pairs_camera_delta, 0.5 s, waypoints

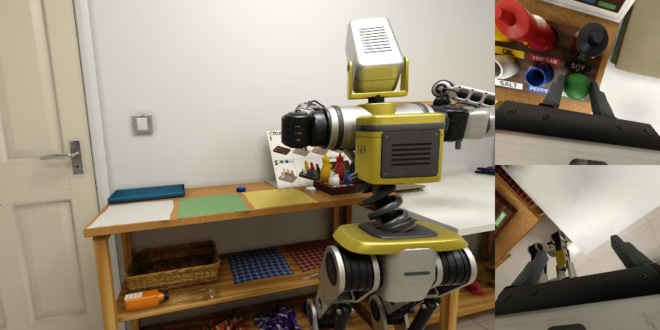R 720 -70 1019, 4 99 15, 98 0 -22, 110. L 509 7 1197, -1 94 34, 97 -7 23, 42. Base. Camera 301, -4 -99 -15

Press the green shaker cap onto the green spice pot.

L: position x=+0 y=+4 z=-1 rotation rx=+0.0 ry=-0.5 rz=-0.1 grip=-10 | base forward=+0 left=+0 turn_left=+0.0
